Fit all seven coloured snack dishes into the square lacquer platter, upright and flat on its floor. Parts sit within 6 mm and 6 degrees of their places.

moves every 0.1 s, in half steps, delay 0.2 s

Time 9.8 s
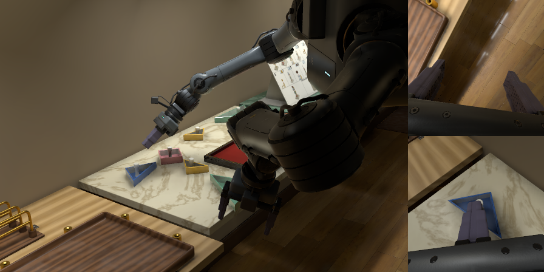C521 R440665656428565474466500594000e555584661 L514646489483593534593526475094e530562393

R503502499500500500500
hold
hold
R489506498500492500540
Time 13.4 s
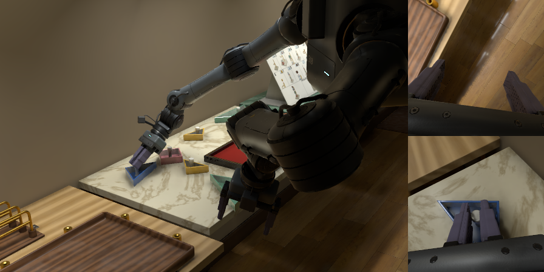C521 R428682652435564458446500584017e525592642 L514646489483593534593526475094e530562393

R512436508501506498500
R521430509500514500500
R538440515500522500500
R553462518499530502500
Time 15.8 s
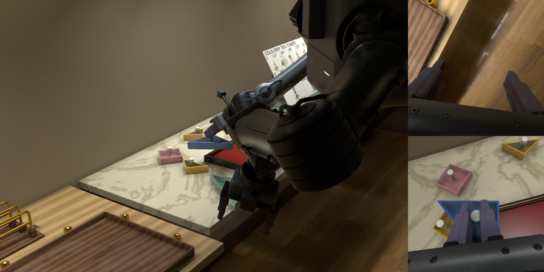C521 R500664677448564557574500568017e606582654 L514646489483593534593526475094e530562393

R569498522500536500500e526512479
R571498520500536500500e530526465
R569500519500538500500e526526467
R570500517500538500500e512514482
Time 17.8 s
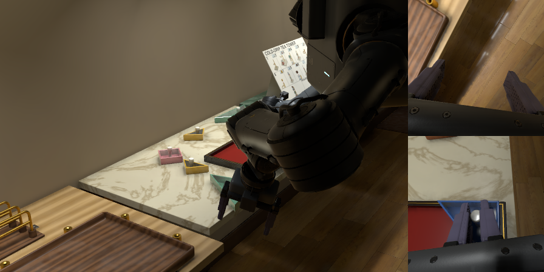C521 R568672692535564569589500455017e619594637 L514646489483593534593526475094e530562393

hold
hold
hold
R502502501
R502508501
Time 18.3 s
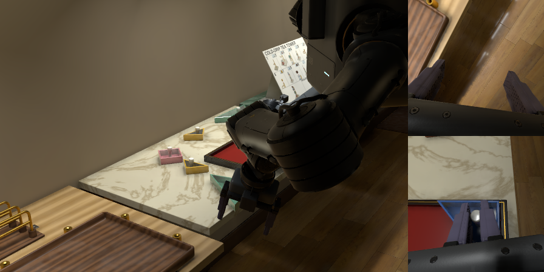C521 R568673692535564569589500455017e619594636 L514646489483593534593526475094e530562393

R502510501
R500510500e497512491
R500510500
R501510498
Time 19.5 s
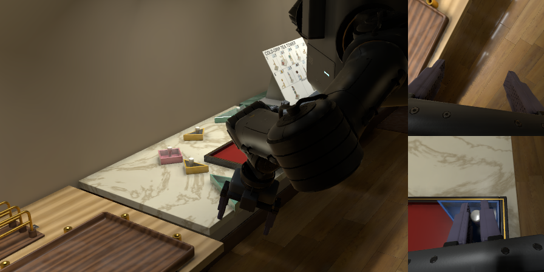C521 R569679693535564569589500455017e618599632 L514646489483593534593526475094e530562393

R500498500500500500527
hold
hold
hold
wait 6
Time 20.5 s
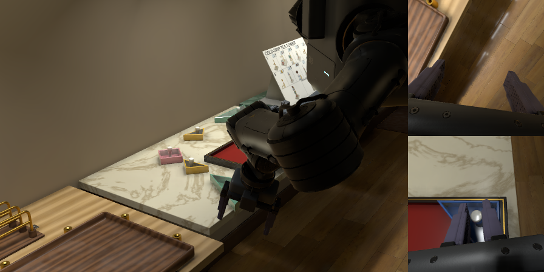C521 R569679693535564569589500455043e618599632 L514646489483593534593526475094e530562393

hold
hold
R500482500
R500462500
R499446502
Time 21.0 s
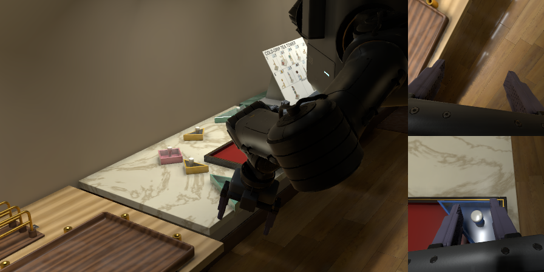C521 R569677693535564569589500455044e619598633 L514646489483593534593526475094e530562393

R500438500
R500444500
R502456501
R500468500
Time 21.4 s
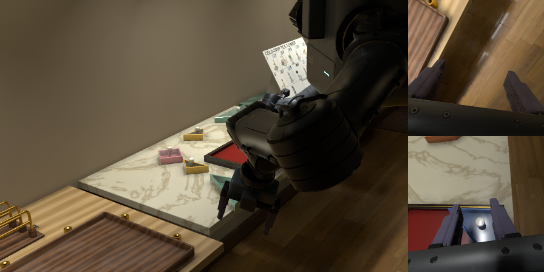C521 R569665693534564569589500455044e622589638 L514646489483593534593526475094e530562393

R500480500
R500490500
hold
hold
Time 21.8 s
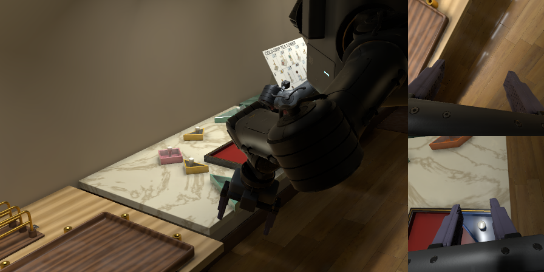C521 R569660693534564568589500455044e623585640 L514646489483593534593526475094e530562393

hold
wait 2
B496495500
B489487500
B482478500
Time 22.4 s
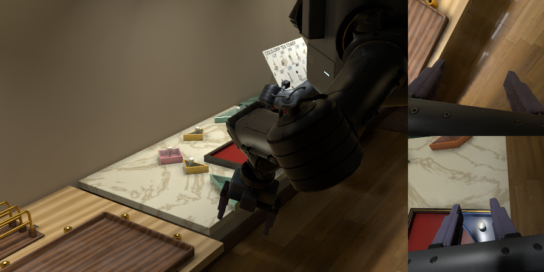C521 R569660693534564568589500455044e623585640 L514646489483593534593527475094e531562394

B475469500
B469462500
R502498504 B465456500
B462452500
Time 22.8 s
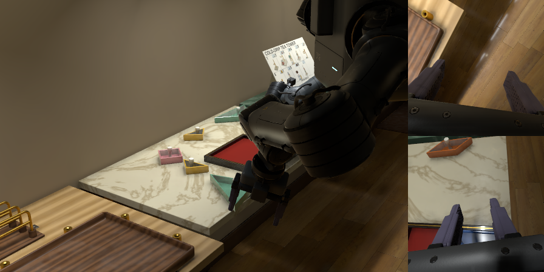C521 R579660706535564569589500455044e632585654 L524646502483593534593527475094e540562407

B460450500
B459451500
B460452500
B462455500
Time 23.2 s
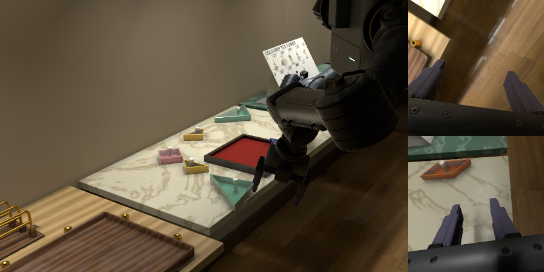C521 R595660729535564569589500455044e649585676 L540646525483593534593526475094e556562429

B466460500
B471467500
B477474500
B485482500
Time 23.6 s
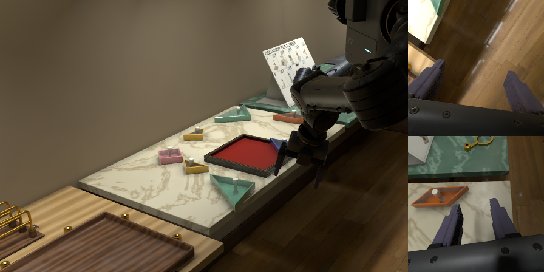C521 R611660750535564569589500455044e663585695 L556646546483593534593526475094e570562448

B493491500
hold
hold
hold
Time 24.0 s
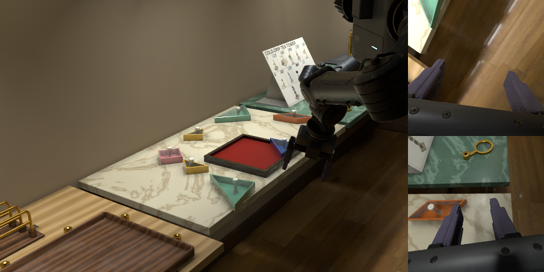C521 R613660753534564568589500455044e667586700 L558646549483593534593527475094e574562453

hold
hold
hold
R498500503
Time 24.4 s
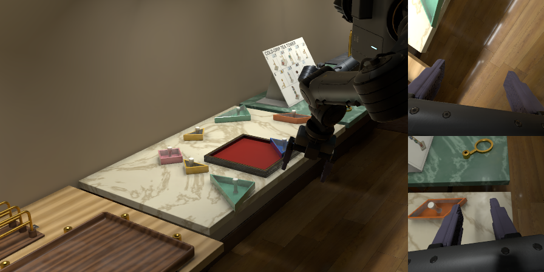C521 R613660753535564569589500455044e667585700 L558646549483593534593526475094e574562453

R486500517500498500500
R474500533501494498500
R460506550503492499500
R451514563503490499500
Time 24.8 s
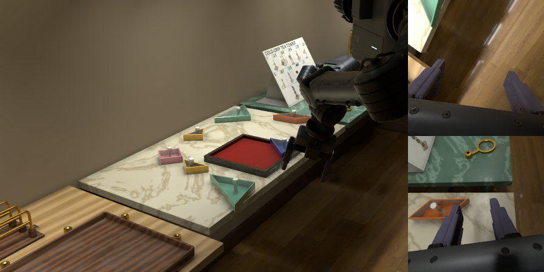C521 R609660758533563570591500458044e666589698 L558646549483593534593526475094e574562453

R446526567503488499500
R446534567503488499500
R451540563503488499500
R458542553503490499500
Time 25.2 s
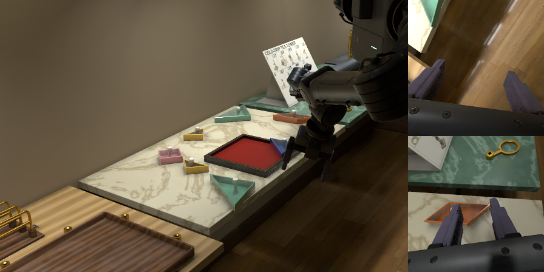C521 R600665771529562573593500464044e657601695 L558646549483593534593526475094e574562453

R467536538503492499500
R478526526503494499500
R488514514
hold
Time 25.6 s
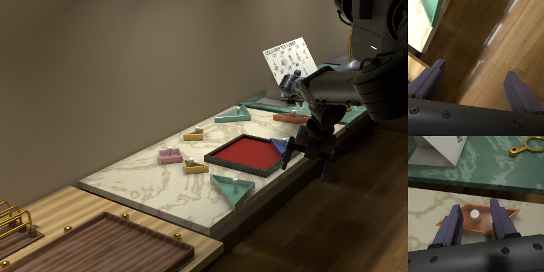C521 R592673780525560576595499469044e648607695 L558646549483593534593527475094e574562453

hold
hold
hold
R503512507
R506524513e487516487
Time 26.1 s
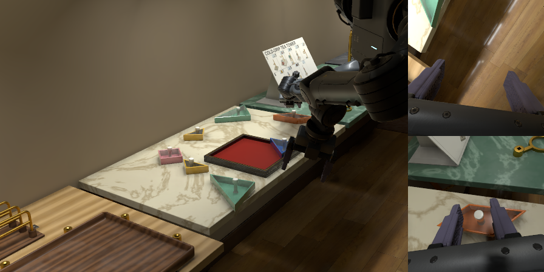C521 R592674781524560576595500470044e647608695 L558646549483593534593526475094e574562453

R506530513e484518487
R502532508500500500460
R501526506500498500460
R501516503500498500460
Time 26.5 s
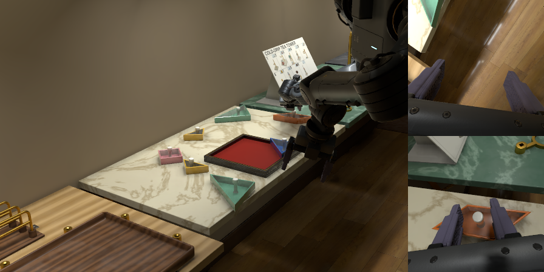C521 R593680783525560576595500470044e644611693 L558646549483593534593526475094e574562453

R503508499500500500460
hold
hold
hold
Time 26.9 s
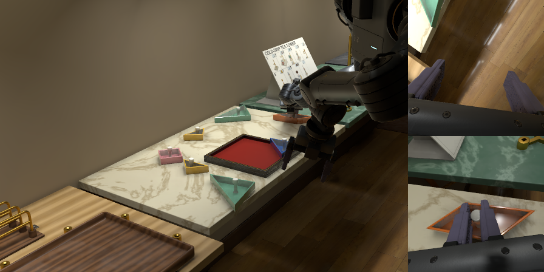C521 R593682784524560576595500470017e643611693 L558646549483593534593526475094e574562453

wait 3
R498478499
R498452499
R497430493500498500500
R492420480500492500500
R480432453500480500500
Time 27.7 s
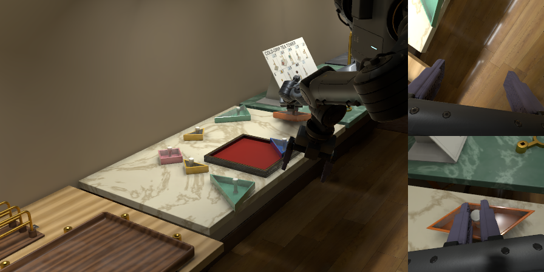C521 R593675783524560576596500470017e648608694 L558646549483593534593526475094e574562453

R471452428500472500500
R466472413500466500500e548458503
R463486411500464500500e537458510
R461496410500464500500e523456523
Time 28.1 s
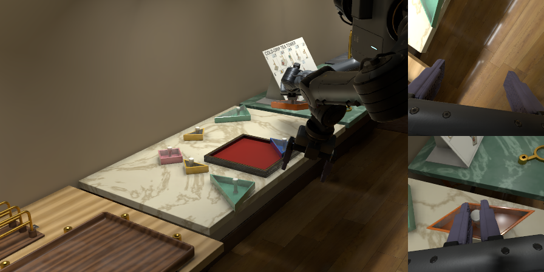C521 R588662771511561579599500487017e659600694 L558646549483593534593526475094e574562453

R461500410500464500500e511456531
R462502408500464500500e500462533
R462502408500464500500e489472531
R462500408500464500500e483484525
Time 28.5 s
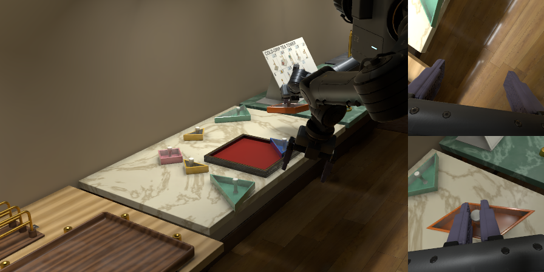C521 R578661749486561578598500517017e663590700 L558646549483593534593526475094e574562453

R462500408500464500500e486496514
R464500406500464500500
R463500404500464500500
R462500405502464501500
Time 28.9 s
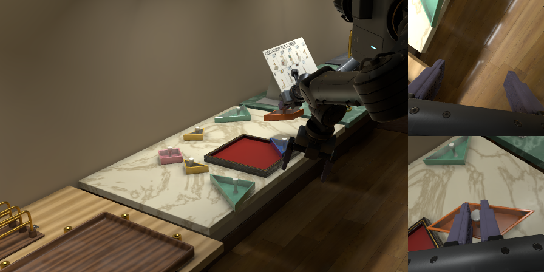C521 R571661731468561573592500540017e660589704 L558646549483593534593526475094e574562453

R464500406502464501500
R465500405500464500500
R465500405498464499500
R464500402500464500500
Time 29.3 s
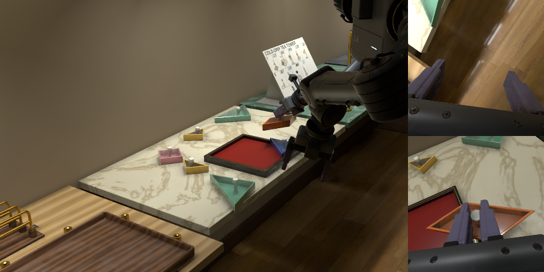C521 R563661710449560562577499564017e659593702 L558646549483593534593526475094e574562453

R466498403499464502500
R466500403499464502500
R466500406500464500500
R469504410500468500500
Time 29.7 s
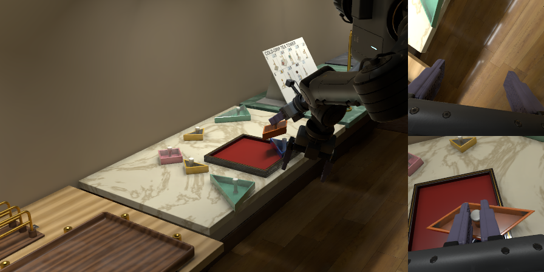C521 R555661688435560546557500582017e657597700 L558646549483593534593526475094e574562453

R474512420500472500500
R483528446500480500500
R490536472498488499500
R497534491
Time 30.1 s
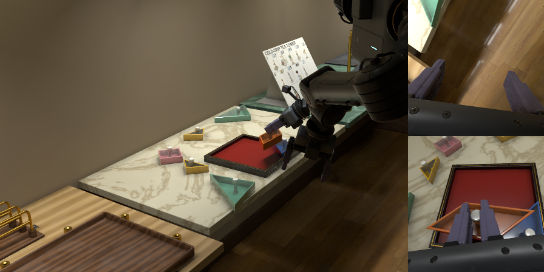C521 R548663670426560530537499593017e654602697 L558646549483593534593526475094e574562453

R500524500
R500514500
R500504500
hold
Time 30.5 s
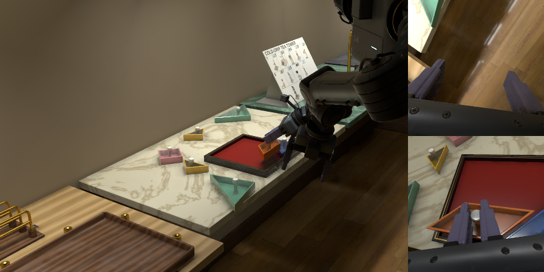C521 R548669668425561527534500594017e652603697 L558646549483593534593526475094e574562453

hold
hold
R501502503502500501500
R501508503
R500510500
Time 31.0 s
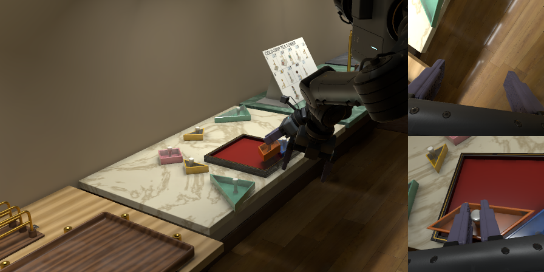C521 R548670668425560527534500594017e652603696 L558646549483593534593526475094e574562453

R500510500
R500510500
R500510500
R500510500
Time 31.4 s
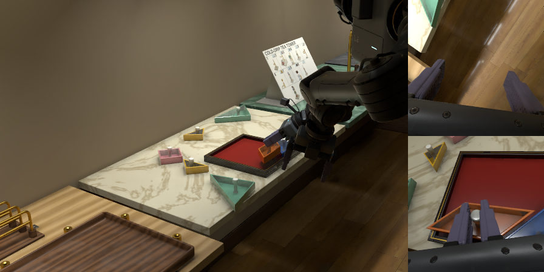C521 R548672668425560528534499594017e652604696 L558646549483593534593526475094e574562453

R500512500
R500512500
R501510498
R503510499
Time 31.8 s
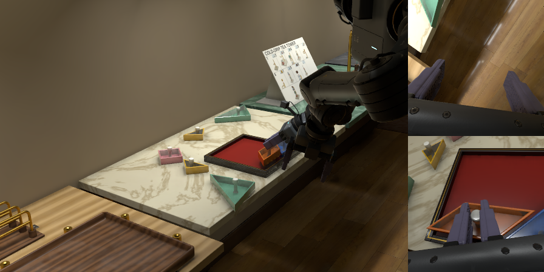C521 R548675668425560528534499594017e652605695 L558646549483593534593526475094e574562453

R503510499
R504510498
R502508497
R501508498
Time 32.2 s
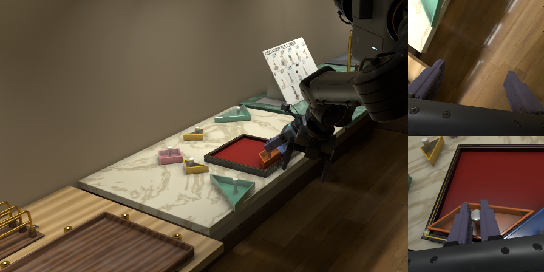C521 R548677668425560528534499594017e652605694 L558646549483593534593526475094e574562453

R500508500
hold
hold
R502500501500500500527
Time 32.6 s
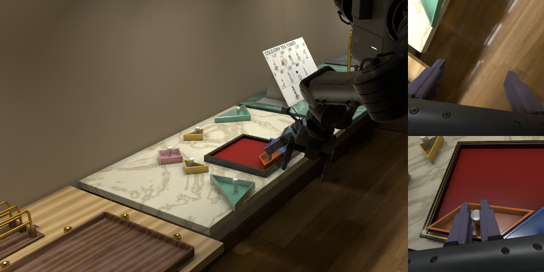C521 R548679667425560527534499594017e652606694 L558646549483593534593526475094e574562453

hold
R500498500
hold
hold
hold
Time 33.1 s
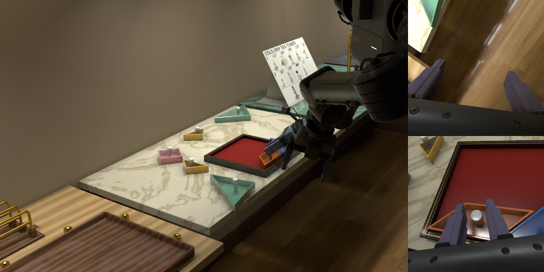C521 R548679667425560527534499594044e652606694 L558646549483593534593526475094e574562453

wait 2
R500480500
R498460496500498500500
R487450480500492500500
R472450455500486500500
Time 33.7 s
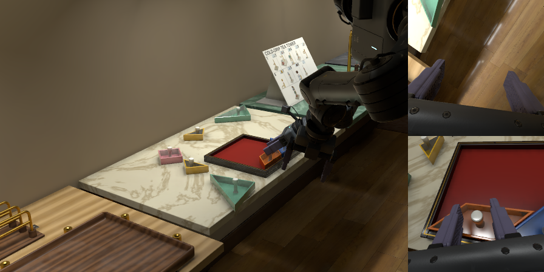C521 R548676667425560527534500594044e652604695 L558646549483593534593526475094e574562453

R460462433500480500500
R452478420500476500500
R448490415500474500500
R448496415500474500500
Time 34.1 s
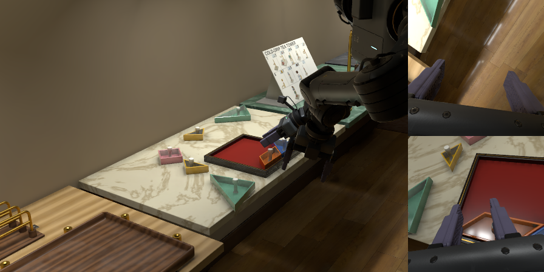C521 R542666656422560518522499597044e648608694 L558646549483593534593526475094e574562453

R448502415500474500500
R451510415498474499500
R451516415498474499500
R453520419498474499500
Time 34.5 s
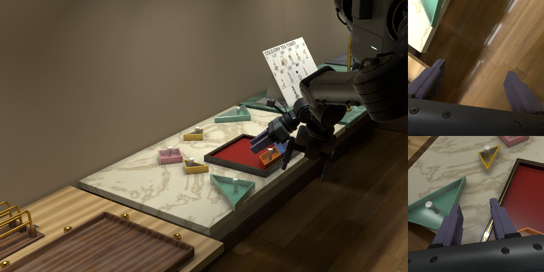C521 R530666638420560503503499600044e638616689 L558646549483593534593526475094e574562453

R458522426500476500500
R464524435500480500500
R471520450498484499500
R480516465498488499500e466506497
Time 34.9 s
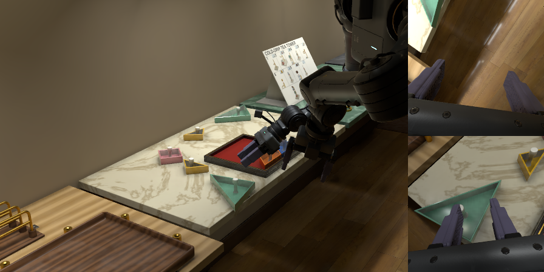C521 R520671621421561489485499599044e627622684 L558646549483593534593527475094e574562453

R492508483e476500503
R498502496
hold
hold
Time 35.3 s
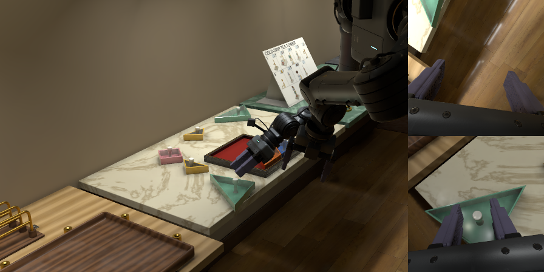C521 R516673614423561483478500598044e622622683 L558646549483593534593527475094e574562453

R494512498
R488526497
R486530496
R489530498500500500460
